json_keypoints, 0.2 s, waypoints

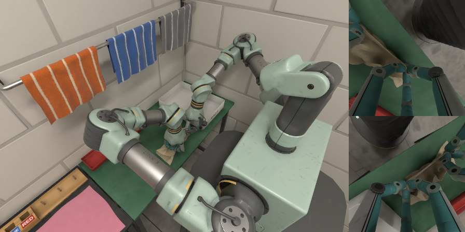R 382 -146 891, 3 27 -96, 86 49 16, 1, tips 0 -9 143, 8 3 143, -8 3 143. L 373 -25 887, 0 -5 -100, -98 20 -1, 2, tips 0 9 143, 10 -5 143, -6 -4 143. Base. Camera 49 362 1625, 45 -53 -72, -78 -62 -3
{"right": {"points": [378.9, -178.7, 1006.0, 372.8, -150.9, 888.9, 391.2, -140.5, 892.4], "thumb": [0.0, -9.4, 143.3], "index": [8.1, 2.6, 142.6], "middle": [-7.8, 2.8, 142.6]}, "left": {"points": [373.2, -18.3, 1006.7, 362.5, -22.6, 886.7, 384.3, -27.1, 887.0], "thumb": [0.0, 9.2, 143.5], "index": [9.7, -4.6, 143.0], "middle": [-6.2, -4.0, 142.5]}, "base": [0.0, 0.0, 0.000]}

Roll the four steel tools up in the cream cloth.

{"right": {"points": [388.2, -173.2, 1026.8, 372.3, -154.5, 907.0, 413.7, -133.4, 914.0], "thumb": [0.0, 13.7, 127.4], "index": [-22.8, -12.5, 115.6], "middle": [21.5, -12.4, 116.8]}, "left": {"points": [386.0, -12.0, 1026.2, 366.7, -17.1, 905.6, 412.0, -28.6, 907.9], "thumb": [0.0, -14.2, 126.9], "index": [-20.1, 11.5, 116.8], "middle": [22.0, 12.6, 116.3]}}
